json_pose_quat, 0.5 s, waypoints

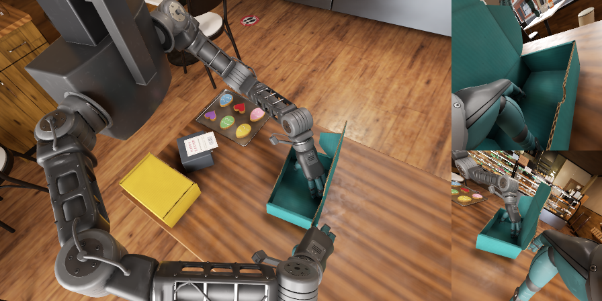R 632 -234 141, -8 9 -99, 33 94 6, 96, tips 15 -13 123, 20 104 125, 4 106 125, -13 107 121. L 587 17 15, 1 0 -100, -72 69 -1, 96, tips 15 13 123, 21 -105 125, 5 -106 123, -12 -106 121. Base. Camera 604 -424 839, -33 47 -82, 91 39 -14
{"right": {"position": [0.632, -0.234, 0.141], "rotation": [0.045, -0.163, -0.985, -0.039], "gripper": 0.096, "thumb": [0.015, -0.013, 0.123], "index": [0.020, 0.104, 0.125], "middle": [0.004, 0.106, 0.125], "ring": [-0.013, 0.107, 0.121]}, "left": {"position": [0.587, 0.017, 0.015], "rotation": [0.005, -0.393, 0.919, -0.002], "gripper": 0.096, "thumb": [0.015, 0.013, 0.123], "index": [0.021, -0.105, 0.125], "middle": [0.005, -0.106, 0.123], "ring": [-0.012, -0.106, 0.121]}, "base": [0.000, 0.000, 0.000]}

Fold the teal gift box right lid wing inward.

{"right": {"position": [0.586, -0.195, 0.131], "rotation": [-0.001, -0.162, -0.978, -0.131], "index": [0.022, 0.108, 0.123], "ring": [-0.013, 0.106, 0.121]}, "left": {"position": [0.582, 0.020, 0.000], "rotation": [-0.009, -0.394, 0.919, 0.022], "index": [0.021, -0.106, 0.124], "middle": [0.003, -0.106, 0.126], "ring": [-0.012, -0.107, 0.122]}}
